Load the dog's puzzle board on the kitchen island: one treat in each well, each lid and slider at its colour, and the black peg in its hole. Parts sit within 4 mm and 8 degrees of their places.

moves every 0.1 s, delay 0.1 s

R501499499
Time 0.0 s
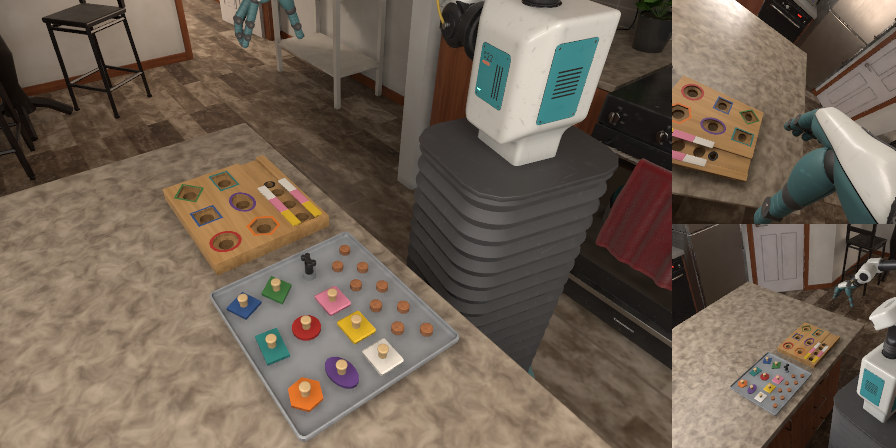C540 R468582493500600500407500463096t515488623i521606624m504606625r487607622l472604602e547514554

Rm500498500
Ri498500500m500481499r500489501l500498501
Ri496500500m500456485r500458494l502476507
Ri495500500m502444462r502436467l506446496
Rm502458456r503448447l507438468
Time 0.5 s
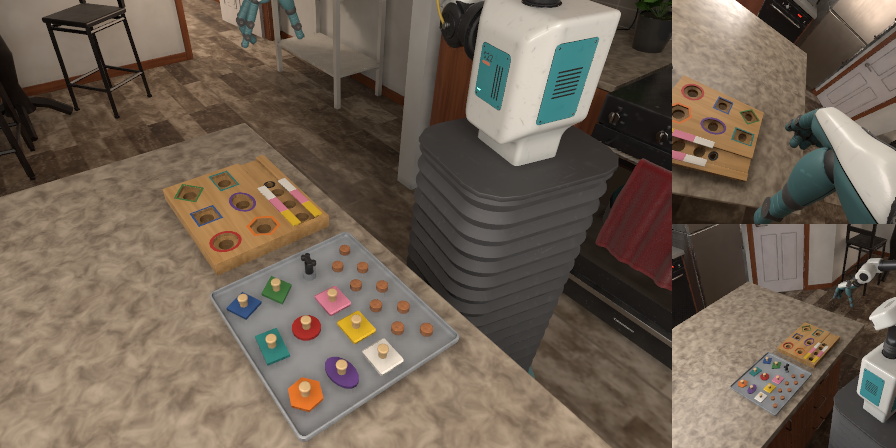C540 R468583493500600500407500463081t515488623i517606624m504562610r488564614l474578609e547514554

Ri498500500m502482468r502476456l504462454
Rm501496486l502488462
Rm500499494l500500484
Rm500500496r500501495l501500494
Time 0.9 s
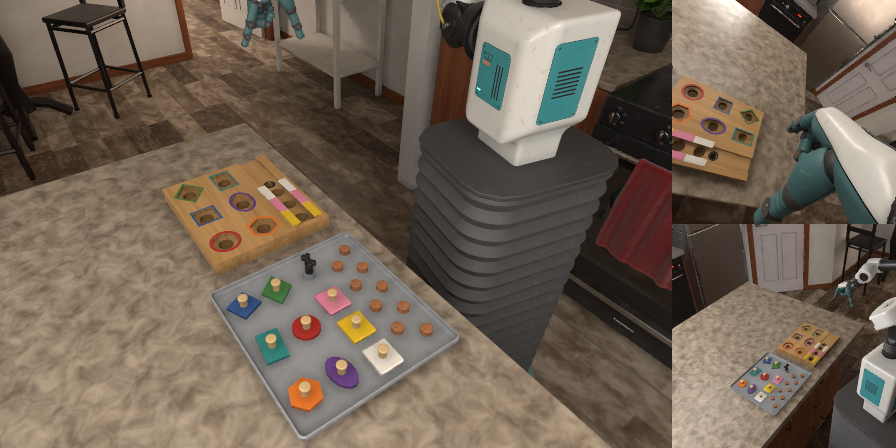C540 R468582493500600500407500463072t515488623i516605624m506544577r490540570l478538561e547514554

Rm500500497r500500498 B499500504
Rr500500498 B496500513
Rr500500498 B491500526
Rr500500498 B486500540
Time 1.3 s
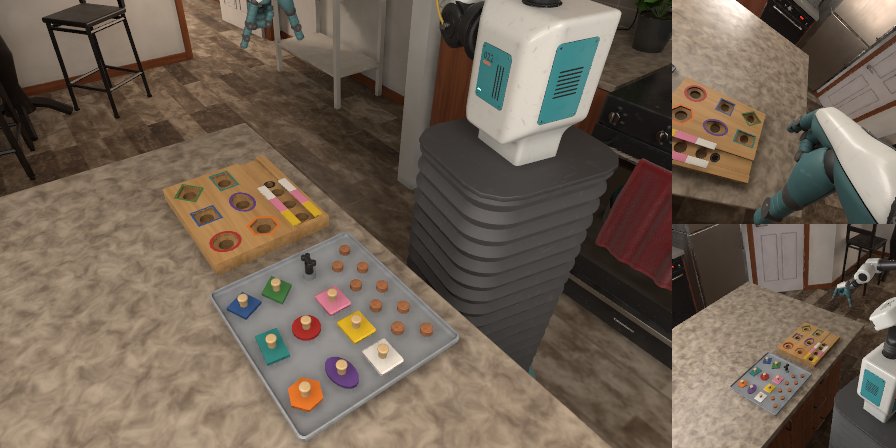C540 R469583488500600500409500458072t515488623i516605624m506544575r490540567l479539559e546514553

B482500551
B479500562
B476500570
B474500576
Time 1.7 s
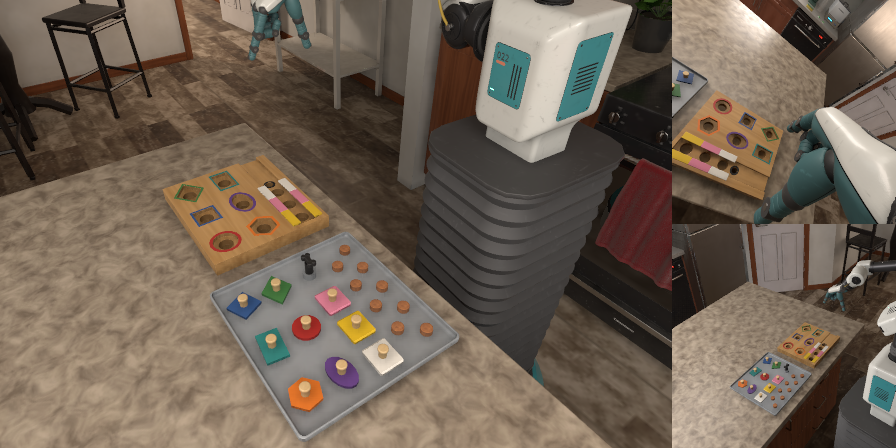C540 R476582471500600500417500445072t515488623i516605624m506544575r490540566l479539559e541514547

B473500579
B473500580
B474499579
B475499575
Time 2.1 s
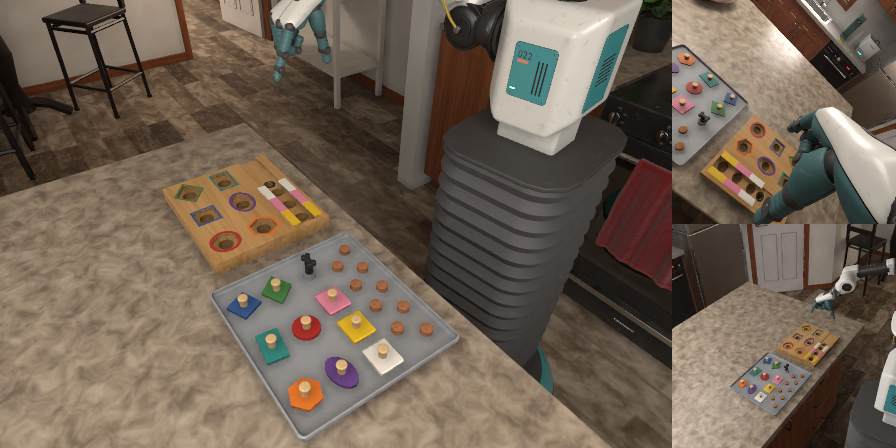C540 R490582449500600500431500427072t515488623i516605624m506544575r490540566l479539559e535514538

B477500569
B479500560
B483500550
B487500538
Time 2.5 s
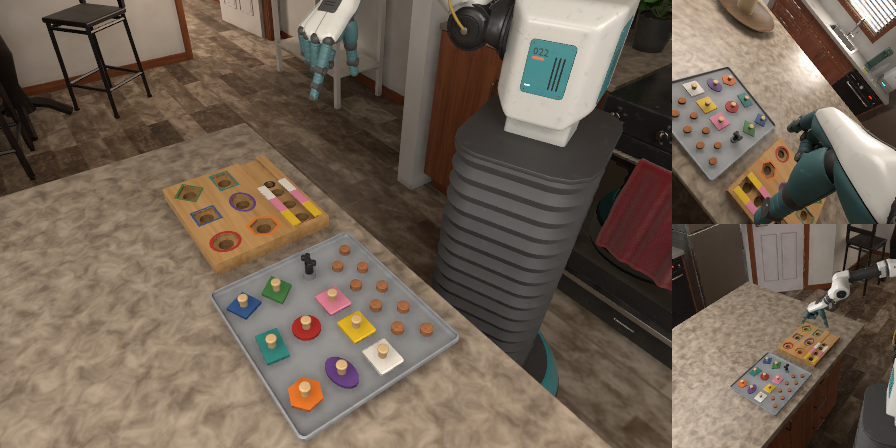C540 R503582435500600500445500416072t515488623i516605624m506544575r490540566l479539559e533514530

B492501525
B496500512
hold
hold
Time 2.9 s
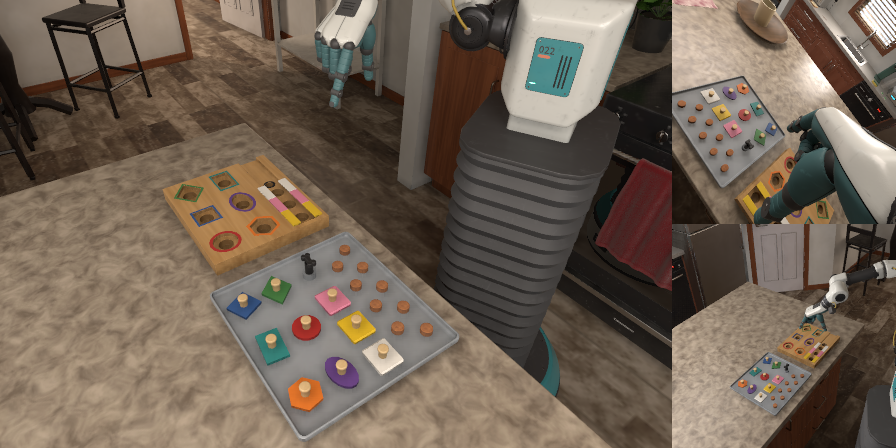C540 R508582432500600500449500414072t515488623i516605624m506544575r490540566l479539559e532514528

hold
hold
hold
hold
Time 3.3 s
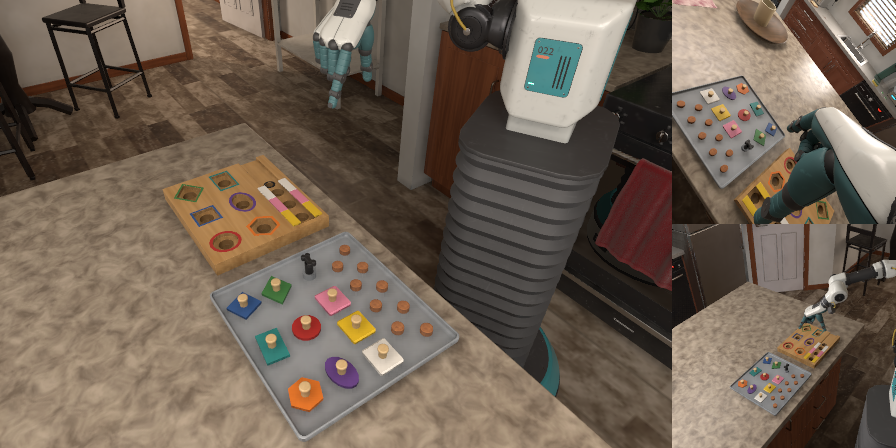C540 R507582432500600500449500414072t515488623i516605624m506544575r490540566l479539559e532514528

R502499499499500499500
R504499497498501497500
R507500495495503493500
R511500492492504489500
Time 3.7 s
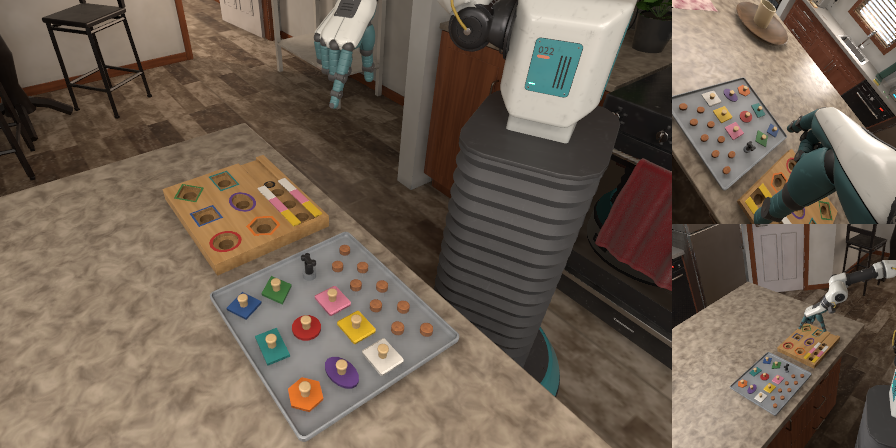C540 R508583431505600497448500415072t515488623i516605624m506544575r490540566l479539559e531515529

R514500489490506485500
R516498487487508480500
R518496485485510476500
R519493483483512471500
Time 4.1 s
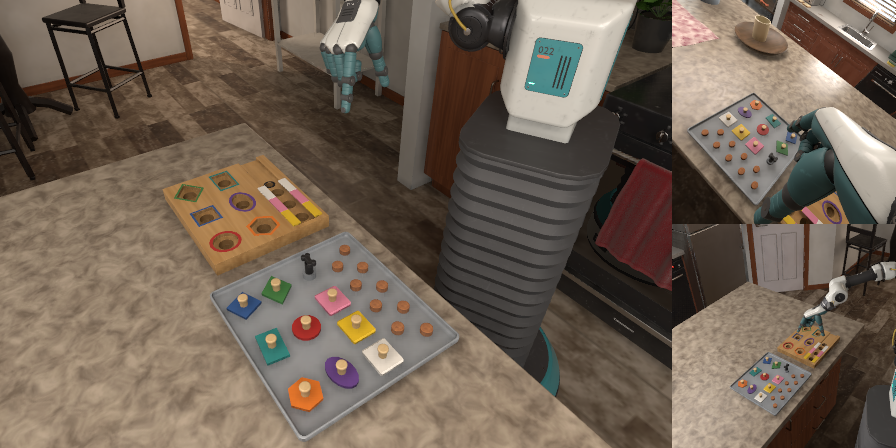C540 R515582425528594479440501420072t515488623i516605624m506544575r490540566l479539559e525520532

R518489482482514467500
R515485482481516463500
R510482484481518459500
R504480486482519455500
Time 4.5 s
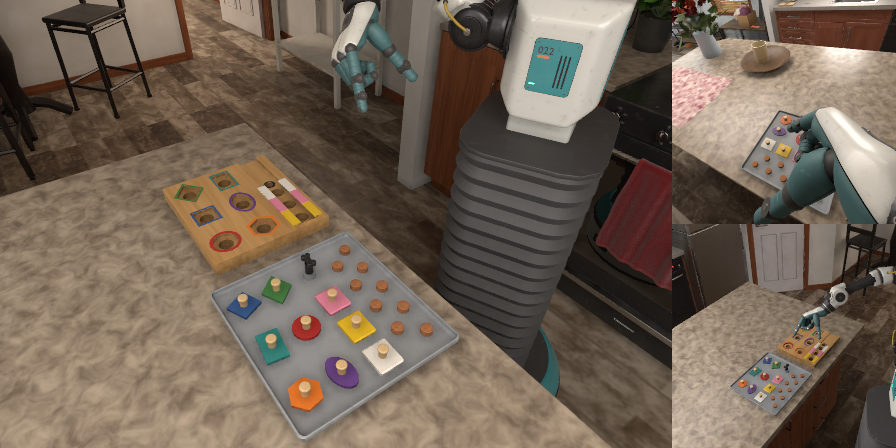C540 R522576417560563450427516433072t515488623i516605624m506544575r490540566l479539559e516531537

R497479488482521452500
R489480490484522449500
R481483494485523446500
R474489497487523443500
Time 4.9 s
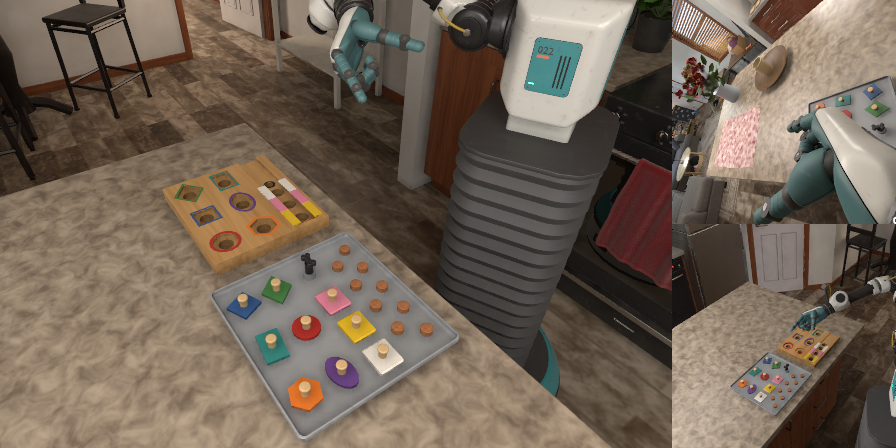C540 R518567413564503423434553447072t515488623i516605624m506544575r490540566l479539559e507548542

R469498501489522442500
R465509503491522440500
R465520505493521441500
R468530507496520441500
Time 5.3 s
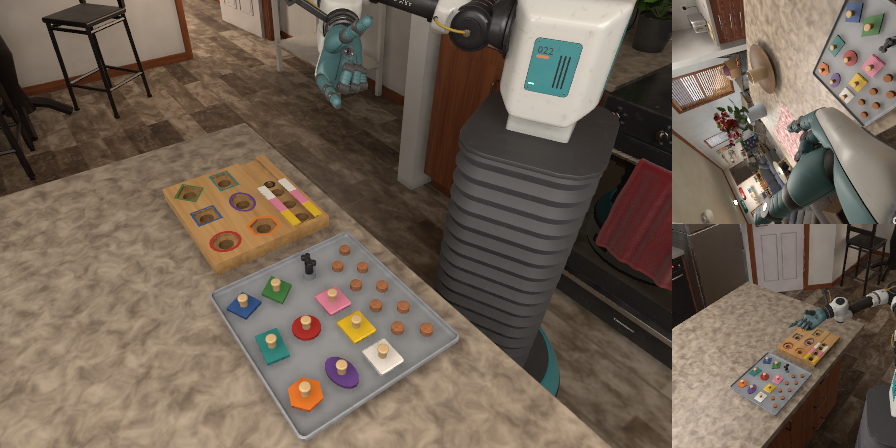C540 R502568414520457412477585453072t515488623i516605624m506544575r490540566l479539559e503570547

R474539508498518441500e499558506
R481546508500517442500e503558506
R490556507501515443500
R497556507503514446500e508549502
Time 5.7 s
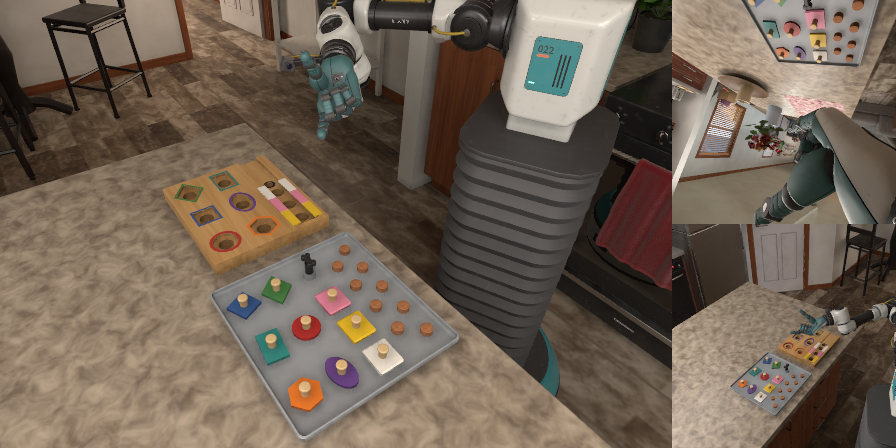C540 R491589418460467415540577451072t515488623i516605624m506544575r490540566l479539559e503592549

R503557507505513449500e511546501
R506559508507513453500e512544500
R506560510510514458500e513538500
R506558512512514463500e512531499
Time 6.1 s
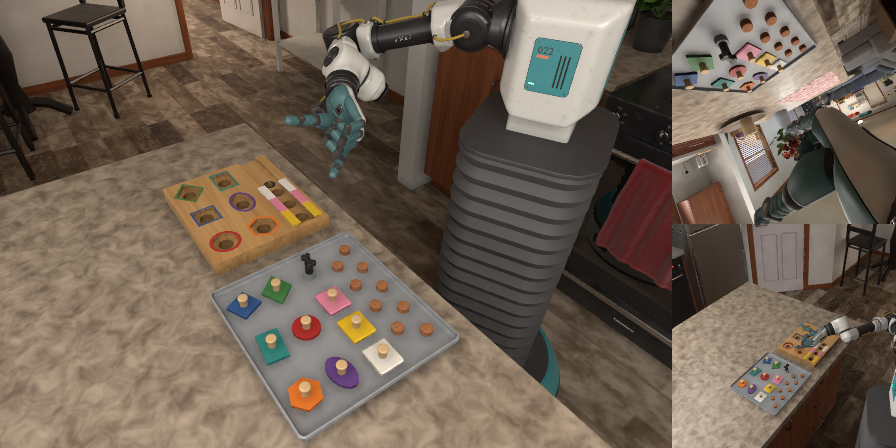C540 R491614423436509424570547447072t515488623i516605624m506544575r490540566l479539559e508610549

R509551512512512468500
R512544511511510473500
R513536509510508478500
R513529507508507482500
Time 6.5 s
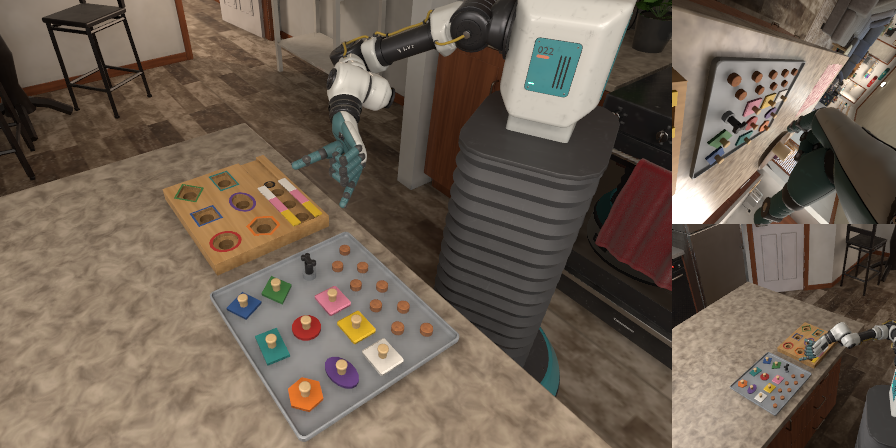C540 R495631428435539435576530443072t515488623i516605624m506544575r490540566l479539559e513620548

R511521505506505486500
R509515504505503490500
R505507502
hold
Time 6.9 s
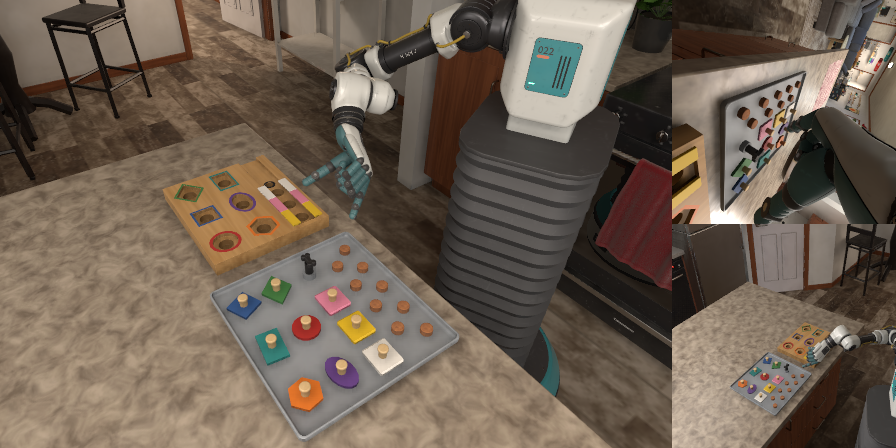C540 R498639431439553441577523441072t515488623i516605624m506544575r490540566l479539559e515623548

R501499499500500500500
R501499498
hold
hold
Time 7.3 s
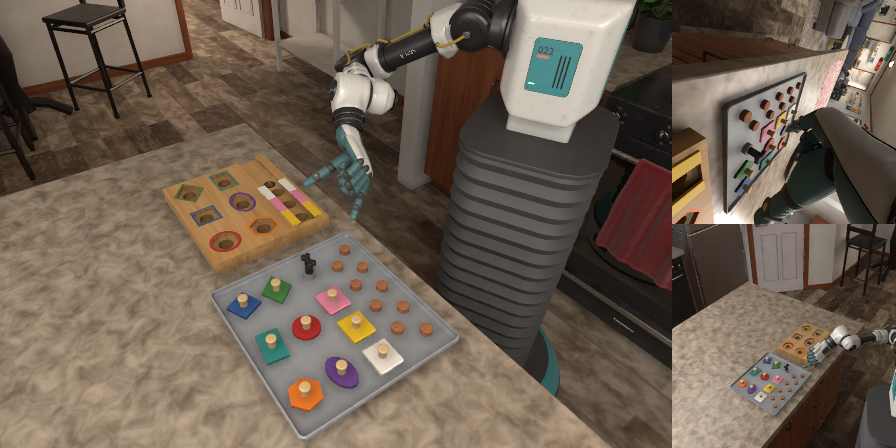C540 R498639430439553441577523441072t515488623i516605624m506544575r490540566l479539559e515623548

R500499498500501500500
R495499498501503498500
R488499498501507496500
R480499498501511494500
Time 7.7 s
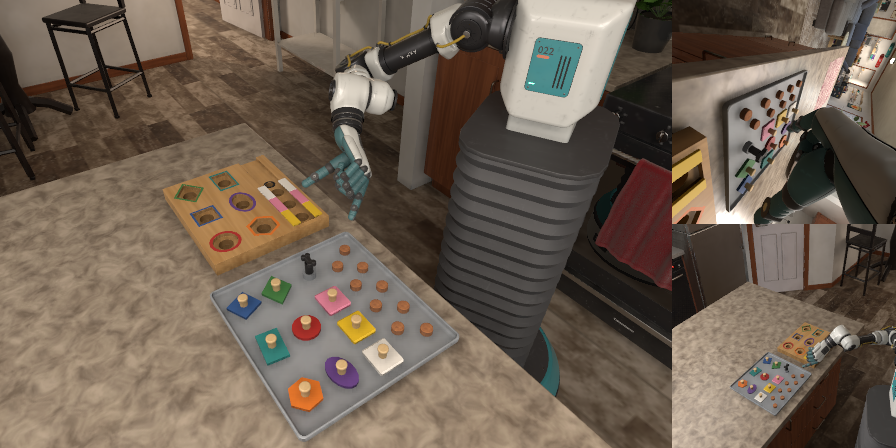C540 R496639431438555444575522438072t515488623i516605624m506544575r490540566l479539559e515625547

R473499498501516491500
R468499498502519488500
R466499497502522485500
R466499496501524482500
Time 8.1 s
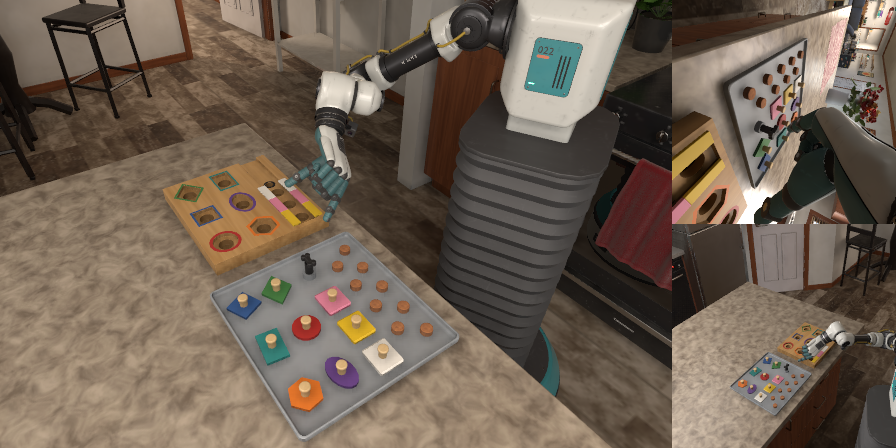C540 R484639431436566460561513422072t515488623i516605624m506544575r490540566l479539559e515631539

R469500495501525479500
R474499493501525477500
R480498491501525475500
R486497488502523474500
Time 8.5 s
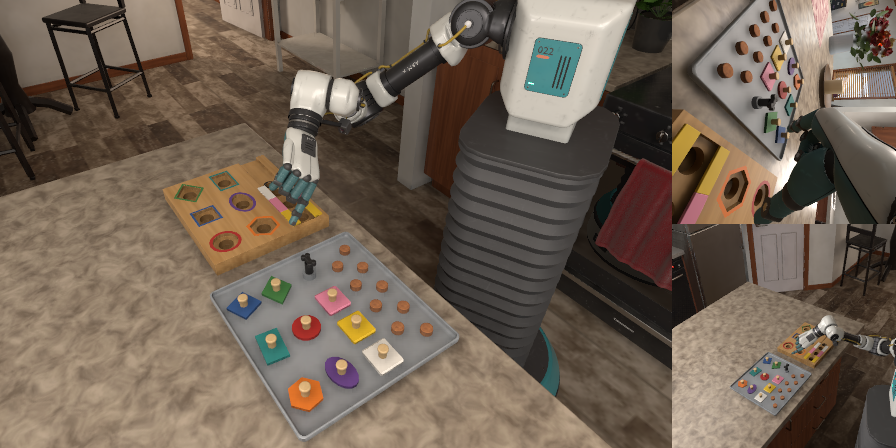C540 R473640429450584481533499406072t515488623i516605624m506544575r490540566l479539559e516637522

R493496485502521474500
R500494482502518476500
R505492482503515478500
R508490483503512480500
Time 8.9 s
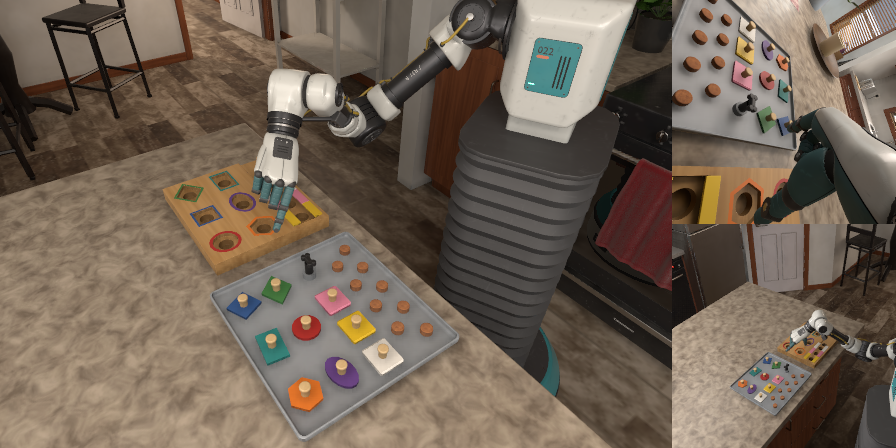C540 R473640423478597494507496400072t515488623i516605624m506544575r490540566l479539559e516638503

R509490485503510483500
R509490487503508486500
R508491490502505490500
R506493494501503494500
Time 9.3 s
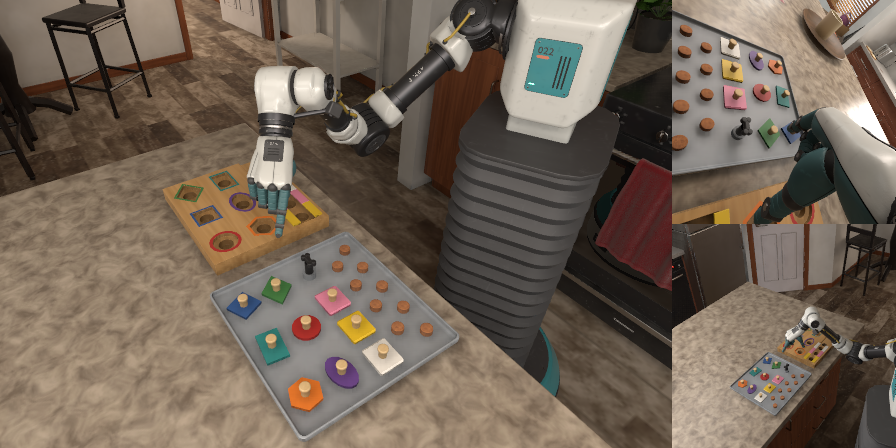C540 R477636417499600500495500400072t515488623i516605624m506544575r490540566l479539559e517635491

hold
hold
hold
hold
hold
